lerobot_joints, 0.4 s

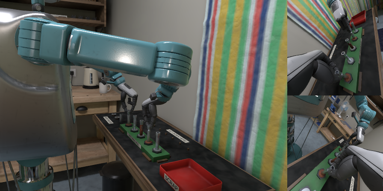R joints 86 34 -100 94 111 -49 -53, 432 -65 120, 1 -1 -100, -17 99 -1, 4, tips 16 33 124, 16 58 126, 6 45 63. L joints 79 56 -96 121 52 -47 36, 431 159 118, -1 1 -100, -75 66 1, 4, tips 15 -32 124, 16 -58 125, 6 -45 63. Torso joints 380. Base. Camera 37 -815 422, 43 88 -21, 90 -43 4
{"right_j1.pos": 86.5, "right_j2.pos": 34.1, "right_j3.pos": -100.5, "right_j4.pos": 93.8, "right_j5.pos": 111.4, "right_j6.pos": -49.3, "right_j7.pos": -52.7, "right_grip.pos": 4, "right_thumb_x.pos": 15.5, "right_thumb_y.pos": 32.5, "right_thumb_z.pos": 124.4, "right_index_x.pos": 15.9, "right_index_y.pos": 58.4, "right_index_z.pos": 125.7, "right_middle_x.pos": 6.5, "right_middle_y.pos": 44.7, "right_middle_z.pos": 62.6, "left_j1.pos": 79.3, "left_j2.pos": 56.5, "left_j3.pos": -96.1, "left_j4.pos": 120.9, "left_j5.pos": 52.3, "left_j6.pos": -46.7, "left_j7.pos": 35.5, "left_grip.pos": 5, "left_thumb_x.pos": 14.6, "left_thumb_y.pos": -32.3, "left_thumb_z.pos": 124.4, "left_index_x.pos": 16.3, "left_index_y.pos": -58.3, "left_index_z.pos": 125.4, "left_middle_x.pos": 6.3, "left_middle_y.pos": -45.3, "left_middle_z.pos": 62.8, "t1.pos": 380.0, "forward.pos": 0.0, "left.pos": 0.0, "turn_left.pos": 0.0}

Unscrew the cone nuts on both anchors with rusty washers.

{"right_j1.pos": 83.6, "right_j2.pos": 18.9, "right_j3.pos": -94.6, "right_j4.pos": 70.5, "right_j5.pos": 119.7, "right_j6.pos": -82.7, "right_j7.pos": -98.6, "right_grip.pos": 0, "right_thumb_x.pos": 16.1, "right_thumb_y.pos": 43.5, "right_thumb_z.pos": 121.2, "right_index_x.pos": 17.7, "right_index_y.pos": 46.9, "right_index_z.pos": 121.8, "right_middle_x.pos": 6.5, "right_middle_y.pos": 44.7, "right_middle_z.pos": 62.3, "left_j1.pos": 71.0, "left_j2.pos": 45.5, "left_j3.pos": -89.3, "left_j4.pos": 126.6, "left_j5.pos": 30.3, "left_j6.pos": -86.0, "left_j7.pos": 89.1, "left_grip.pos": 0, "left_thumb_x.pos": 16.8, "left_thumb_y.pos": -44.1, "left_thumb_z.pos": 121.2, "left_index_x.pos": 17.7, "left_index_y.pos": -48.5, "left_index_z.pos": 122.0, "left_middle_x.pos": 6.3, "left_middle_y.pos": -45.3, "left_middle_z.pos": 62.6, "t1.pos": 379.9, "forward.pos": 0.0, "left.pos": 0.1, "turn_left.pos": 0.0}
